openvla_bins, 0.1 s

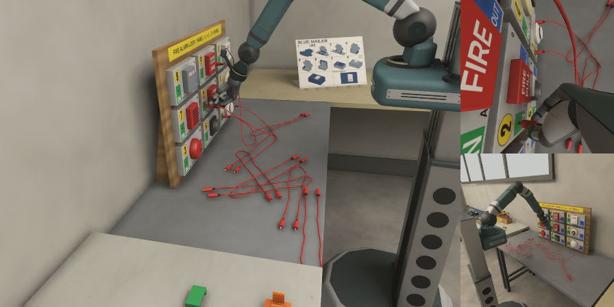R -66 -182 1338, -79 61 2, 36 42 83, 2, tips 15 35 123, 16 59 125, 7 45 65. Base. Camera 1442, -4 -89 -45

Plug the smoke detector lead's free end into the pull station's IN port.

127 128 128 132 123 123 0 129 130 127 128 126 127 128 128 128 128 128 128
